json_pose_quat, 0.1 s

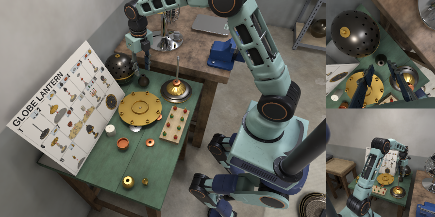R 585 -49 108, 0 1 -100, -34 -94 -1, 48. Camera 136 575 799, 29 -54 -79, -88 -48 0
{"arm": {"position": [0.585, -0.049, 0.108], "rotation": [0.004, -0.985, 0.172, -0.001], "gripper": 0.048}}

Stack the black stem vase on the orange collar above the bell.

{"arm": {"position": [0.585, -0.049, 0.099], "gripper": 0.042}}
